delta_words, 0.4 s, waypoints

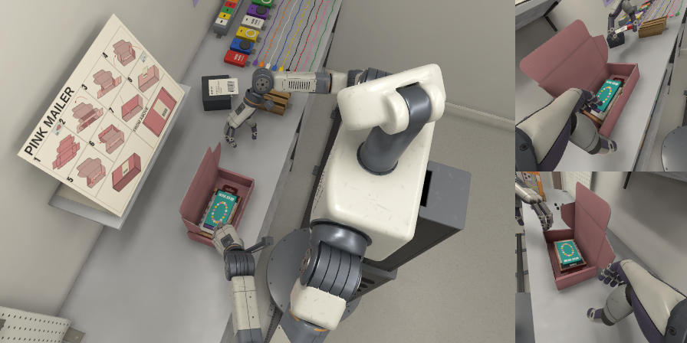R -34 1221 685, 15 92 -35, -93 1 -38, 59, tips 15 9 124, 21 84 125, 4 84 125, -13 85 121, -28 86 109. L -57 1246 335, 12 98 15, 55 6 -83, 76, tips 15 -3 125, 21 -93 126, 4 -93 125, -13 -94 121, -28 -94 107. Base. Camera 2122, 1 91 42, 100 -1 0

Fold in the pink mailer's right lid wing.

R right 0 tipaway 0 close 1t500500500i500501500m500500500r500500500l500501500 L right 9 down 1 away 53 tipnear 6 cw 16 tipleft 9 close 10t500497499i500501501m500503500r500505500l500504501 B500501500
